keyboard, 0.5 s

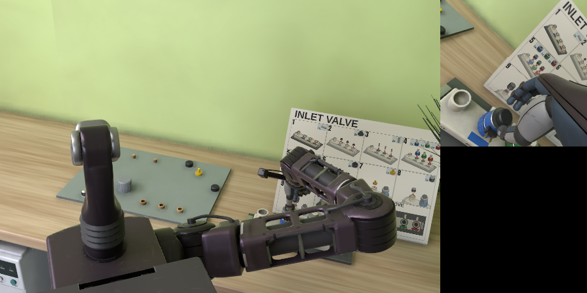R 217 762 1024, 0 100 0, 29 0 96, 32, tips 12 17 104, 20 61 105, 5 61 106, -9 34 52, -18 33 47. Base. Camera 877, 2 51 86, 100 -5 0

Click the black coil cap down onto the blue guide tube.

> r3 s1 x6 thumb 0 4 0 index 0 -5 0 middle 0 -5 -1 ring 0 -1 3
